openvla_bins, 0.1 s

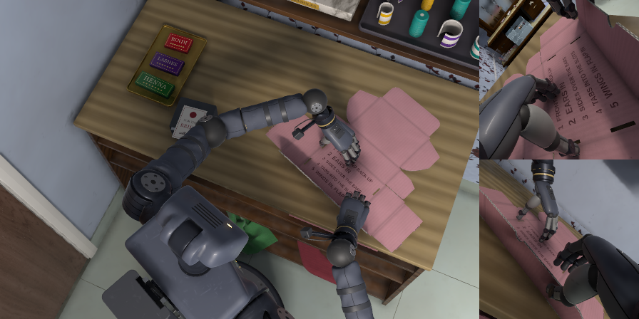R 310 141 1749, 17 2 99, 30 -95 -3, 32, tips 15 23 125, 21 70 126, 4 70 125, -12 71 122, -27 72 109. L 298 -20 1874, 7 39 92, -76 -57 30, 88, tips 15 6 124, 21 -98 125, 5 -97 126, -12 -99 122, -28 -99 105. Base. Camera 1749, -4 -38 -92

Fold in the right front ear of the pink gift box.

129 127 129 128 128 128 85 128 128 128 128 128 128 128 128 128 128 128 128 128 128 128 128 128 128 128 128 128 231 128 128 128 128 128 128 128 127 128 128 128 128 128 128 128 128 128 128
